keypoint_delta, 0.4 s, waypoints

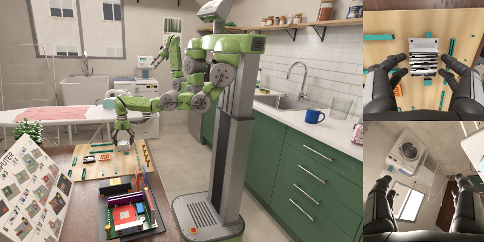R -168 144 1775, -44 62 65, -55 39 -74, 126, tips 18 -74 147, 18 74 147, -18 74 147, -18 -74 147. L -330 585 1200, 1 100 0, 97 -1 24, 71, tips 18 43 146, 18 -43 146, -18 -43 147, -18 43 146. Base. Camera 1381, 1 34 94, 100 -4 0

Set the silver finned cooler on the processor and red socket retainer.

R500500500t500500500i500500500m500500500r500500500 L501504500503501501494501499t500500500i500500500m500500500r500500500 B500500500
